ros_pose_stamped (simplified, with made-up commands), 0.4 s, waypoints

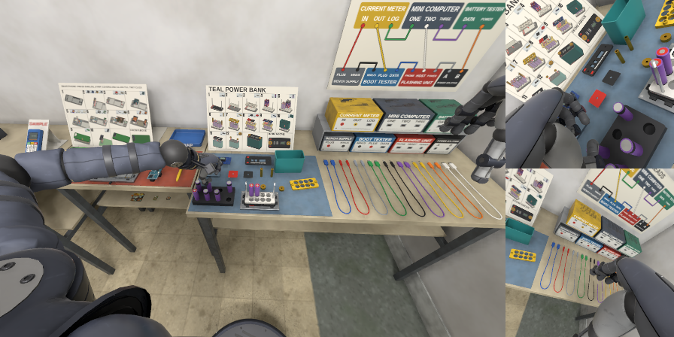R 444 -192 440, 0 0 -100, 100 0 0, 96, tips 15 -12 123, 21 106 124, 4 106 125, -13 107 122, -28 104 102. L 517 327 91, 0 0 -100, -99 15 0, 12, tips 18 -27 107, 18 -66 108, 7 -43 74, -10 -40 66, -21 -39 59. Base. Camera 126 28 621, 66 24 -71, 34 -94 0
right_pose: {position: {x: 0.4442, y: -0.1925, z: 0.4399}, orientation: {x: -0.707, y: -0.707, z: 0.000, w: 0.000}}
right_gripper: {position: 0.0960}
right_thumb: {thumb_x: 0.0149, thumb_y: -0.0120, thumb_z: 0.1231}
right_index: {index_x: 0.0211, index_y: 0.1057, index_z: 0.1242}
right_middle: {middle_x: 0.0039, middle_y: 0.1062, middle_z: 0.1253}
right_ring: {ring_x: -0.0126, ring_y: 0.1067, ring_z: 0.1216}
right_little: {little_x: -0.0282, little_y: 0.1044, little_z: 0.1022}
left_pose: {position: {x: 0.5168, y: 0.3266, z: 0.0910}, orientation: {x: -0.651, y: 0.759, z: -0.001, w: 0.001}}
left_gripper: {position: 0.0124}
left_thumb: {thumb_x: 0.0176, thumb_y: -0.0273, thumb_z: 0.1065}
left_index: {index_x: 0.0177, index_y: -0.0661, index_z: 0.1076}
left_middle: {middle_x: 0.0065, middle_y: -0.0432, middle_z: 0.0738}
left_ring: {ring_x: -0.0100, ring_y: -0.0399, ring_z: 0.0660}
left_little: {little_x: -0.0214, little_y: -0.0390, little_z: 0.0594}
base: {forward: 0.0000, left: 0.0000, turn_left: 0.000}

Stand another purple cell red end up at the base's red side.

right_pose: {position: {x: 0.4445, y: -0.1926, z: 0.4398}, orientation: {x: -0.707, y: -0.707, z: 0.000, w: 0.000}}
left_pose: {position: {x: 0.5135, y: 0.3522, z: 0.0810}, orientation: {x: -0.629, y: 0.778, z: 0.000, w: -0.001}}
left_gripper: {position: 0.0125}
left_thumb: {thumb_x: 0.0176, thumb_y: -0.0271, thumb_z: 0.1065}
left_index: {index_x: 0.0177, index_y: -0.0662, index_z: 0.1076}
left_middle: {middle_x: 0.0065, middle_y: -0.0431, middle_z: 0.0738}
left_ring: {ring_x: -0.0101, ring_y: -0.0402, ring_z: 0.0655}
left_little: {little_x: -0.0209, little_y: -0.0383, little_z: 0.0587}
base: {forward: 0.0001, left: 0.0000, turn_left: 0.000}
